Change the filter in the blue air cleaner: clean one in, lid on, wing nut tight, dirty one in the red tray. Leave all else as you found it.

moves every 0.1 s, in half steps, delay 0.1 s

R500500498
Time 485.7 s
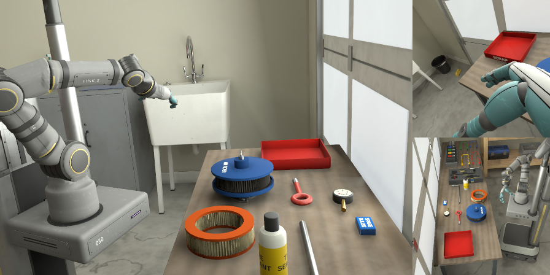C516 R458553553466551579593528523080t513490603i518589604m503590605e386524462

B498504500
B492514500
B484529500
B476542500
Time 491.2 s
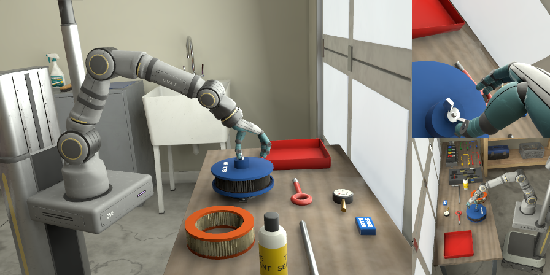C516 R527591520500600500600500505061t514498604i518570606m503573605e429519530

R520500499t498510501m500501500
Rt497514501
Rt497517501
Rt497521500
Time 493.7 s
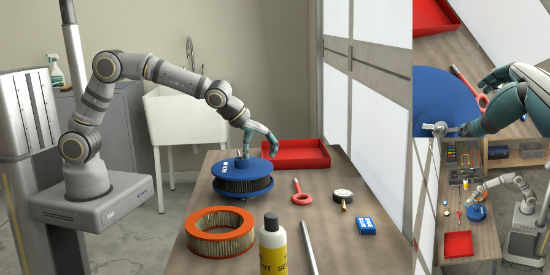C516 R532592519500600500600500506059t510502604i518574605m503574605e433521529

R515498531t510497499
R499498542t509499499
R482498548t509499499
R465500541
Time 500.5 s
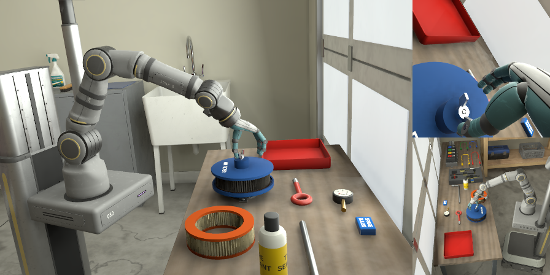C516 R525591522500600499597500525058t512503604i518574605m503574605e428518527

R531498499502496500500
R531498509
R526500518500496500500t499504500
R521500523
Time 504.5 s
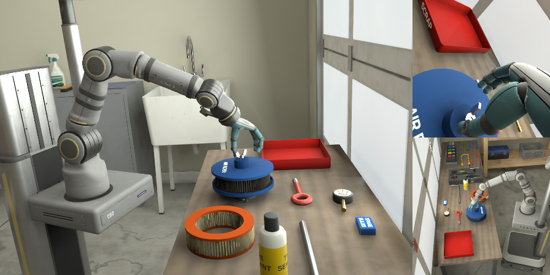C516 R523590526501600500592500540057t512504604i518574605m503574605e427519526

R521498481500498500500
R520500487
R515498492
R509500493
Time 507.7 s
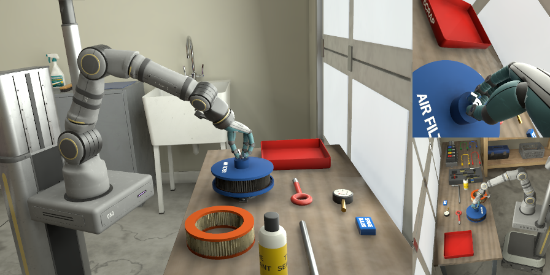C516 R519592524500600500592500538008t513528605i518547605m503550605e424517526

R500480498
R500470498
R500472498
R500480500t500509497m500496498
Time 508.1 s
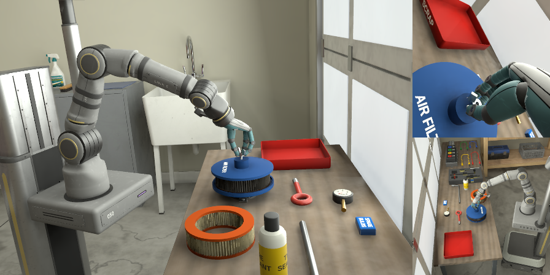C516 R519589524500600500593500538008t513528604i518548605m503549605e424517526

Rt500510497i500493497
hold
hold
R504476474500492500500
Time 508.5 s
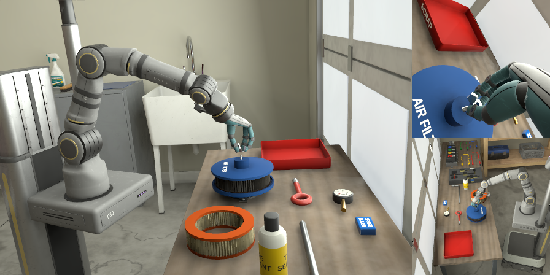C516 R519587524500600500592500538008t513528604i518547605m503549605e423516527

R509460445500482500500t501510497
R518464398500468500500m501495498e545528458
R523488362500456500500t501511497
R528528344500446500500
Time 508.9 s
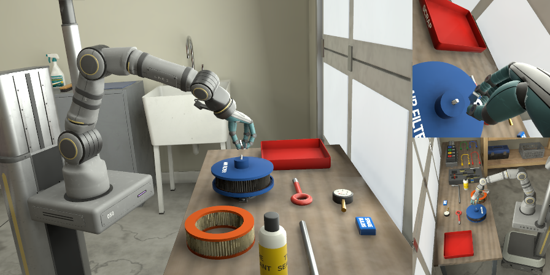C516 R520583518500600500589500545007t513528604i518546605m503549605e425518524

R526562346500444500500
R521604380500458500500
R513636417
R506652458
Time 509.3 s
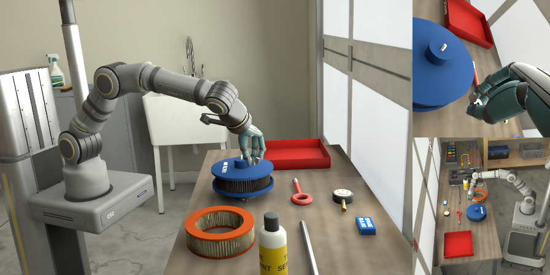C516 R525590494500600500573500568007t513528604i519546605m504549605e439531510

R503650482
R501626494
R498596498t501508498i499496499m500496498
R498558500t500503499i500499499m500499499
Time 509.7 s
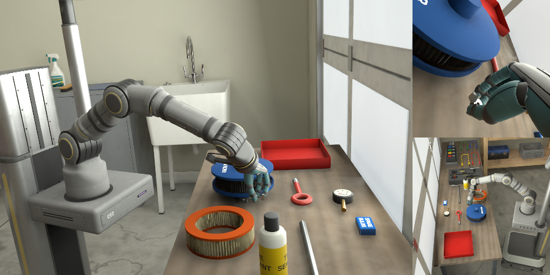C516 R526613489500600500571500571007t513528604i519546605m504549605e444541504

Rt500499500i500501500m500501500
Rt500499500i500501500m500501500
Rt500498500i500502500m500502500
Rt500497500i500502500m500502500
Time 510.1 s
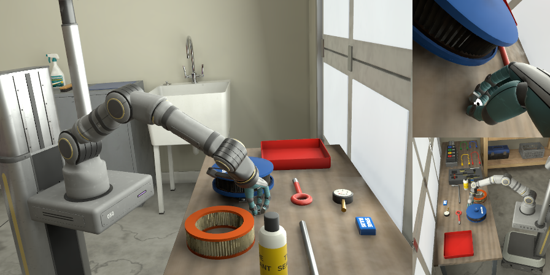C516 R525620489500600500571500571009t512527604i519548605m503551605e445544503

Rt500493500i500507500m500506500
Rt500491500i500509500m500508500
Rt500491500m500508500
Rt500492500i499507500m500506500
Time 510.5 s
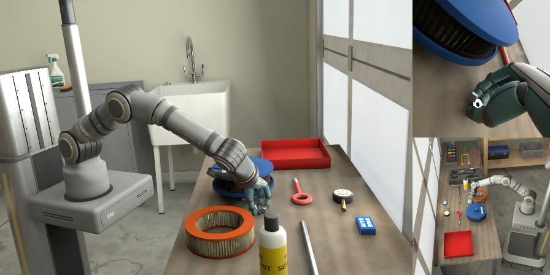C516 R525620489500600499571500571018t512524604i519553605m503555605e445544503

hold
Rt500499501i499503501m500501501
Rt501504500i499500500
Rt501509499i500496500m500498500
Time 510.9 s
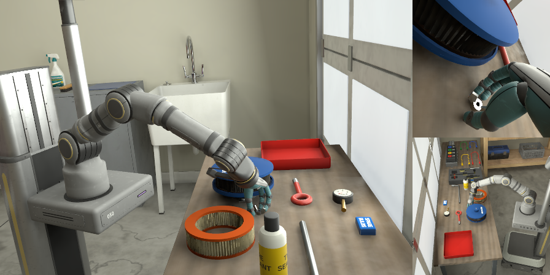C516 R525620489500600500571500571029t512518604i518559605m503560605e445544503

Rt501512498i500494499m500496499
Rt501510498i500494499
Rt500507498i500495499m500497499
R498482498t499486502i500511501m500507501
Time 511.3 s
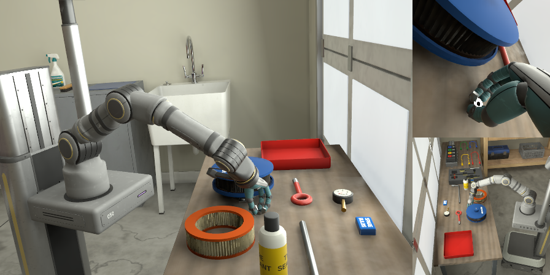C516 R525620489500600500571500571013t514529602i517553604m503557604e445544503

R500450498t499481502i500518501m500512501
R500408500m500510501
R499374504t500492500i500506500
R496356516500498498500i500499500m500501500
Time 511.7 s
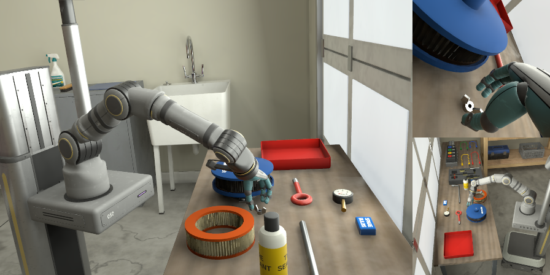C516 R525612489500600499571500571042t513513604i517569605m503567605e444542503

R493356533499492496500t500494500i500503500m500505500
R487378555496478489500t500492500i500506500m500508500
R483408572489458478500
R476442587485442467500
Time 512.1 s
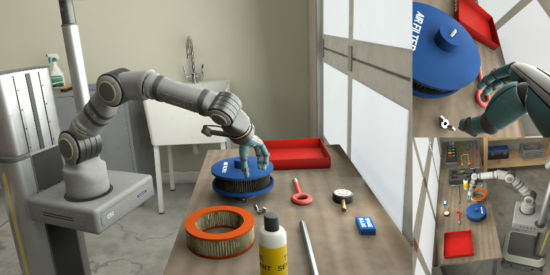C516 R524591494504600498567499575053t513507604i518573605m503573605e440533508

R474468601481434463500m500501500
R471488609482430461500
R472498615482430461500
R474518601483436465500e471472532
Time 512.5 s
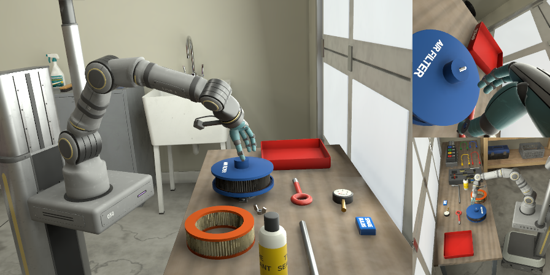C516 R521586510525597493536497593058t513504604i518574605m503575605e432525513

R480542580488452474500
R488562549492470485500
R494568525
R497554508t500506500i500494500m500495500
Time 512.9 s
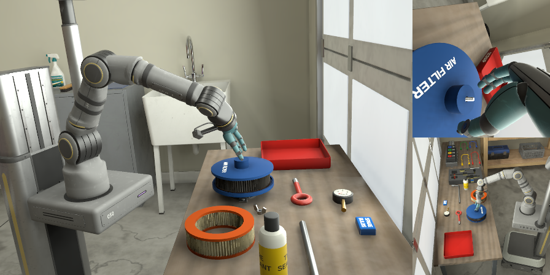C516 R519592523540592495511500599058t513504604i518574605m503575605e429521517

R498534502
Rt500506500m500495500
Rt500505500i500495500m500495500
Rt500505500i500495500m500495500
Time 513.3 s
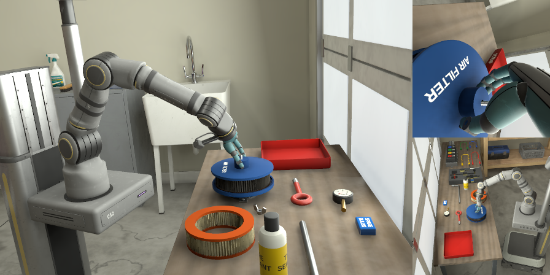C516 R519597523540591496510500600047t513510604i517569605m503570605e430523516

Ri500495500m500495500
Rt500500501i500495500m500495500
Rt500499500i500501500m500495500
Ri500501500m500495500
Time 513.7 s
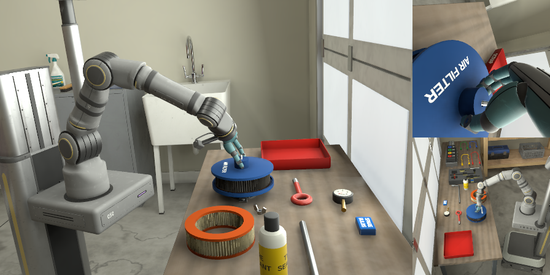C516 R519597523540591496510500600040t513511605i518565605m503564605e430523516

Rt500502500i500499500m500499500
Rt501510499i500493499m500498499
Rt501513499i500491499m500497499
Rt501511499i500493499
Rt501512498i500492499m500496499
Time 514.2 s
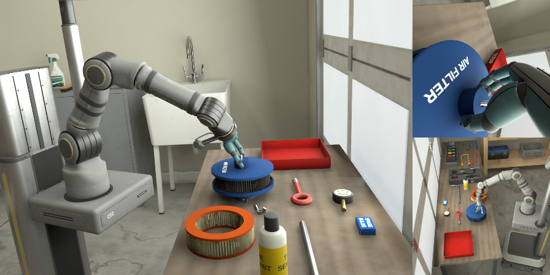C516 R519597523540591496510501600038t513513605i518564605m503563605e430523516

Rt501514498i500491499m500495499
Rm500495498
Rt501516497i499489498m500493498
Ri499488498
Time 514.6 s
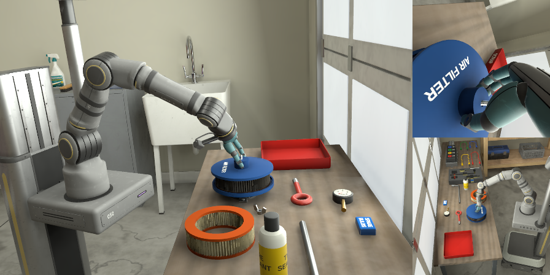C516 R519597523540591496510500600037t513513605i518564605m503562605e430523516

R500492498t501517497
R500462498
R500426502t500518496m501493498
R495392521t500520496i500486497
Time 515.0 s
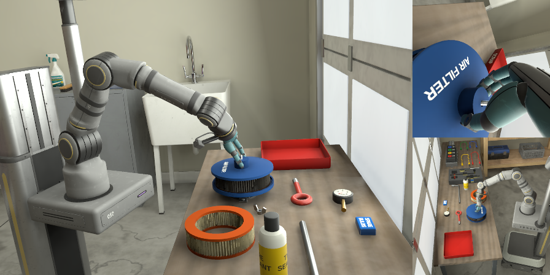C516 R519597523540591496510500600036t513513605i518563606m503562605e430522516

R489378547t500521495m501492498
R482406590
R474442628i499486497
R470478653
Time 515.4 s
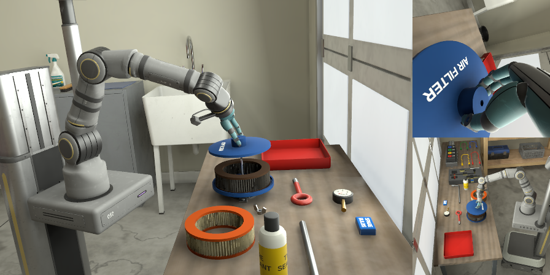C516 R518580529540591495510501600036t513514604i519563606m504562605e424518521

R466494665
R466504665
R467516663
R469546649
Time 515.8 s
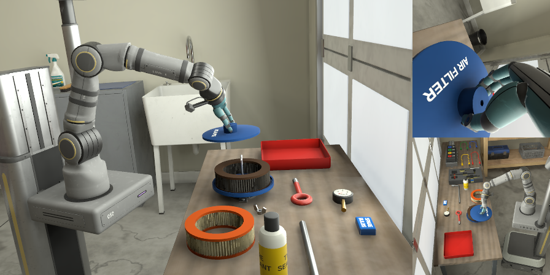C516 R513578554540591495510501600036t512514604i518563606m504562605e418515529

R474580628
R480618590
R488642553
R493650521
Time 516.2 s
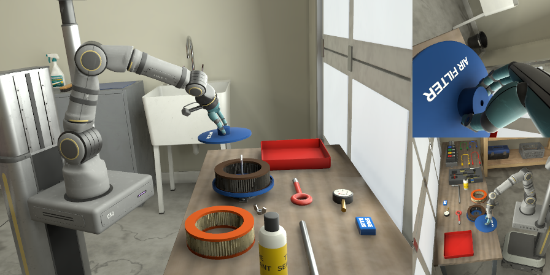C516 R509588576540591495510501600036t512514604i518563606m504562605e420515533

R497642504
R498616498
R499588496t501516497i499489497m500494498
R498554498t500505499i500496499m500498499
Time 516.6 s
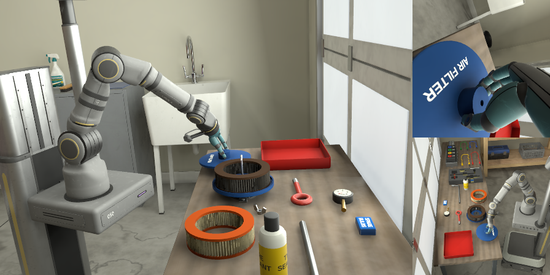C516 R508611579540591496510501600036t512514604i518563606m504562605e431520528

R498526498t500499500i500501500m500501500
Rt500499500i500501500
Rt500499500i500502500m500502500
Rt500498500i500502500m500503500
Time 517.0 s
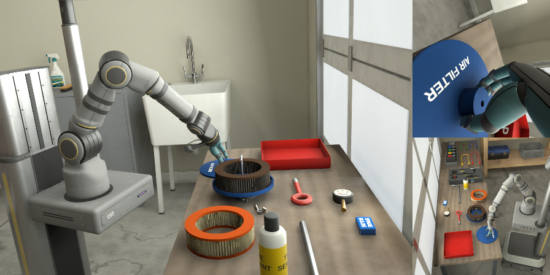C516 R508617578540591496510500600040t512511604i518565605m504563605e436523526

Rt500495500i500506500m500507500
Rt500496500i500505500
Rt500499500i500503500m500503500
Rm500501500
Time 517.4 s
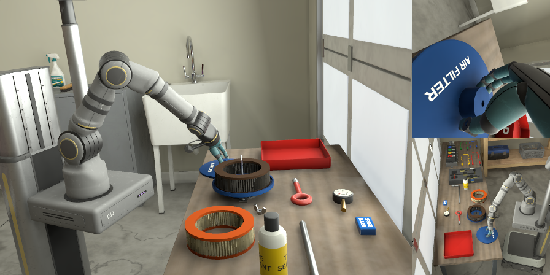C516 R508617578540591496510500600049t512508604i518570605m503570605e436523526

hold
Ri499500500
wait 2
R500466498t500495500i500505500m500505500
R501430496
R500388490
R498364475502502500500t500503500i500497500m500496500
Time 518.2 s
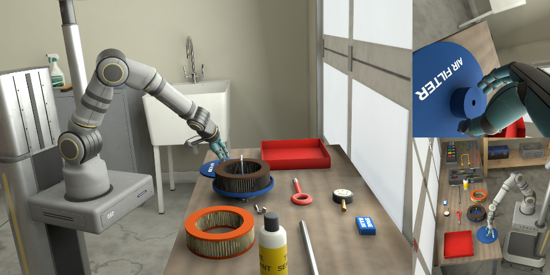C516 R508612578541591496510500600057t512505604i518574605m503574605e433522527

R495360453506508501500t501505500i500498500m500498500
R495370428512516502500t501509500i500495500m500497500
R493396404523534506500t500502500i500497500m500498500
R493422386533548507500t500504500i500496500m500497500
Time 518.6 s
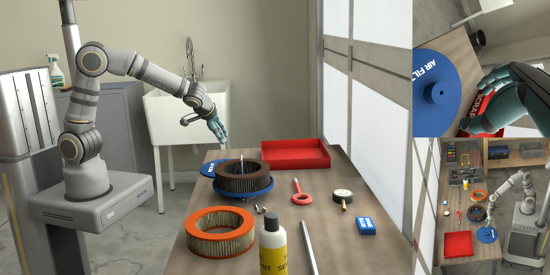C516 R507591571540592497514497599048t513510604i518571605m503571605e420515531

R493448365541560508500t500498500i500499500m500499500
R491468351545564509500
R490484341545564509500i500501500
R489494336545564509500
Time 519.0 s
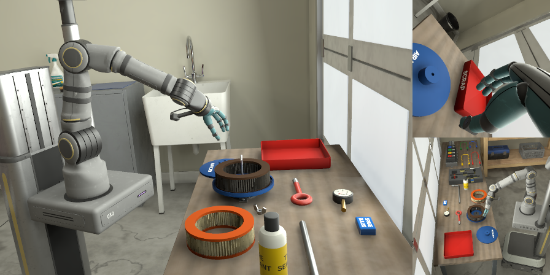C516 R506582551536593505544478587047t513510604i518569605m503570605e409512533

R489502336545564509500
R490512341543562509500
R491542363537552508500
R493574390527540506500
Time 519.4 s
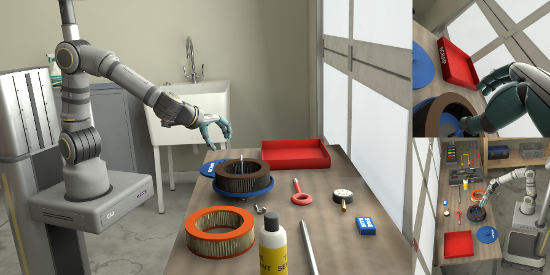C516 R504583526535592516571463559048t513509604i518570605m503570605e408512530

R495602430516524504500
R498614463
R498602488
R498580498t500503500i500497500m500497500
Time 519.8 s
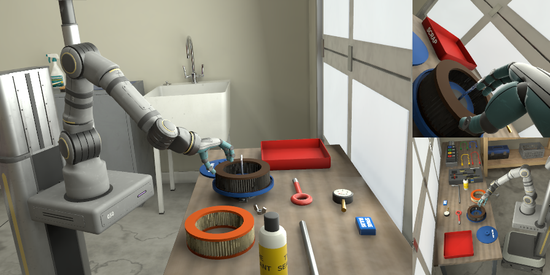C516 R504598515536591520579459545048t513509604i518570605m503570605e414515521

R498550500t500505500i500495500m500495500
R500524500t500505500i500495500m500495500
Rt500505500i500495500m500495500
Rt500504500i500495500m500494500
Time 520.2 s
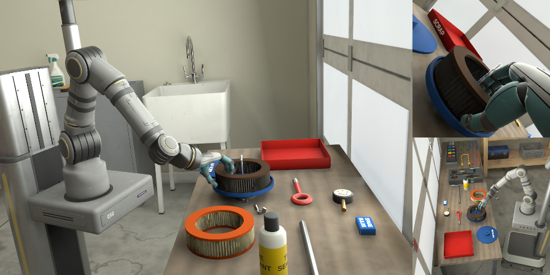C516 R503606515535591520580459545039t513513604i518565605m504565606e419518516

Rt500504500i500495500m500495500
Rt500504500i500495500m500494500
Rt500504500i500495500m500494500
Rt500504500i500495500m500494500
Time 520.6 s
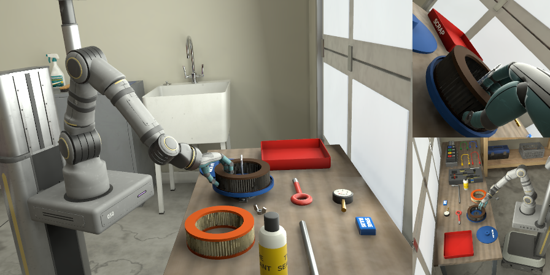C516 R503606515535591520580459545028t513518605i517559605m504558606e419518516

Rt499504500i500494500m500499500
Rt499500500i500494500
Rt500505499i500497499m500497499
Rt501510498i500495498m500494498
Rt501514497i500494497
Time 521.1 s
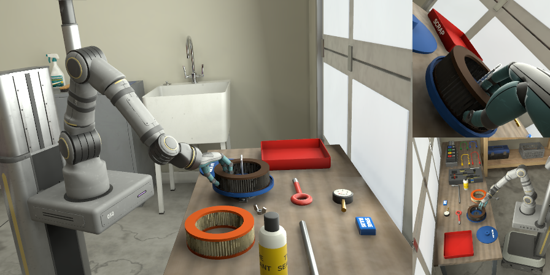C516 R503606515535591520580460545024t513519605i518555606m504556606e419518516

Rt501513497
Rt501513497i500493498m500494498
hold
hold
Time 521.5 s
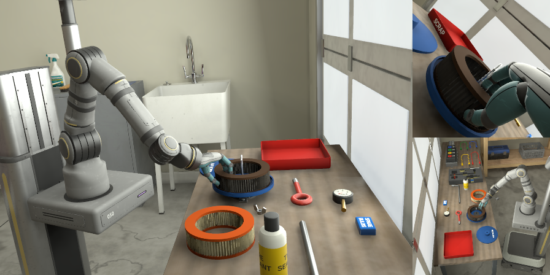C516 R503606515535592520580460545022t513520604i518555605m503555606e419518516

R500462498t501510498i499493499m500495499
R500424500
R503376505
R512354514
R536362542500496498500t501512497i500493498m500495498
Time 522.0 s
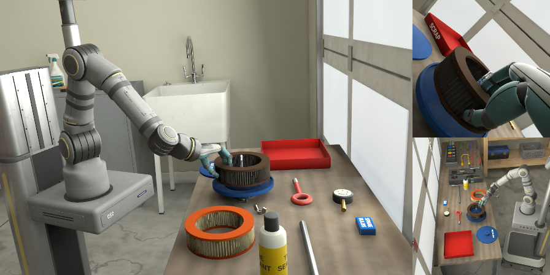C516 R504597515535592519580460545022t513520605i517555606m503555606e415515521

R564388573500492498500t501514497i500492498
R587430603502488500500t501515496i500491497m500494498
R603464621502486500500
R610486628502486498500
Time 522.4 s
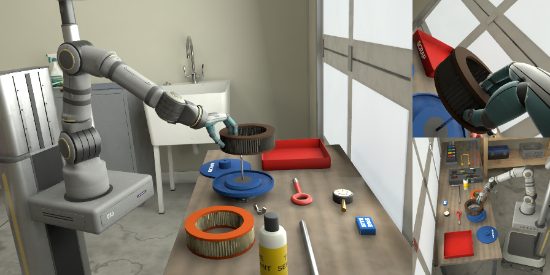C516 R511578524535592520578460548022t513520605i517555606m503555606e411513527

R613496631500486498500t500515496
R613500633500486498500
R613500633500486498500
R615500633502486498500
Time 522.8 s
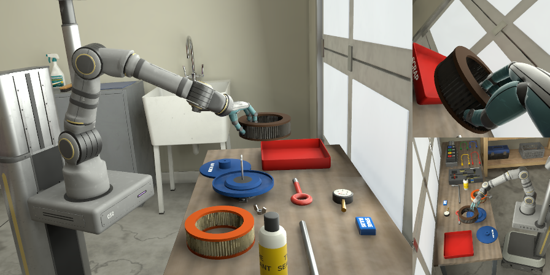C516 R528577544532592523574460554022t513520604i517554605m503555606e423517524

R615500633502486498500
R613502631502488498500
R606506624500488498500
R586524600500490498500
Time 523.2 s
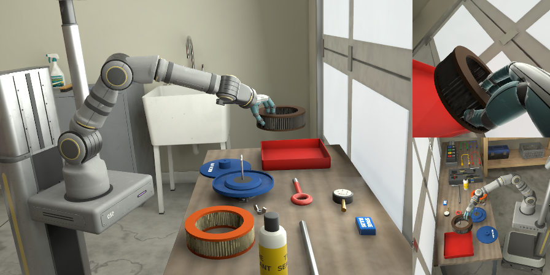C516 R546576565530592526570460559022t513520604i517554605m503555606e440526527

R560540572
R532540539500496498500
hold
hold
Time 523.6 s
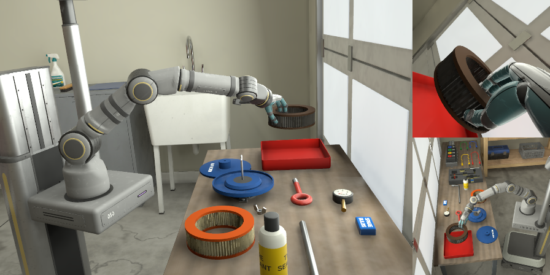C516 R558581579529592527567460562022t513520604i517554605m503555606e452538534

hold
hold
R503530494
R505562495500500498500e513520494
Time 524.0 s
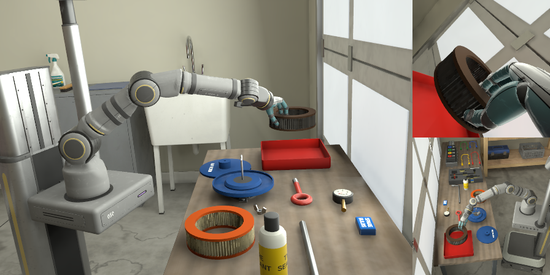C516 R558582580529592527567460563022t513520604i517554605m503555606e453540534

R507602493
R505622495
R503622496
R499610496
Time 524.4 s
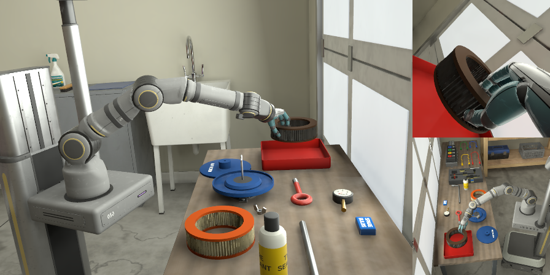C516 R559595579530591527567460563022t513520604i517554605m503555606e455544533

R498586498
R498566498t500511498i500494498m501496498
R498540500t500504499i500498499m500498499
Rt500499500i500501500m500501500
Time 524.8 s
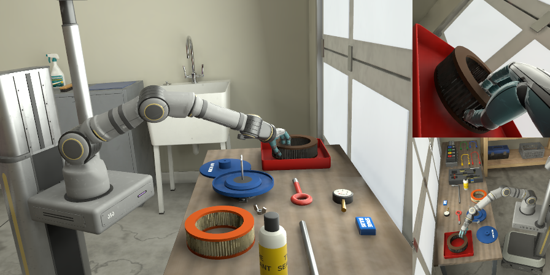C516 R559611579530591527567460563022t513520605i517554605m503555606e459551530

Rt500499500i500501500
Rt500498500i500502500m500502500
Rt500498500i500502500m500502500
Rt500495500i500507500m500507500
Rt500495500m500507499
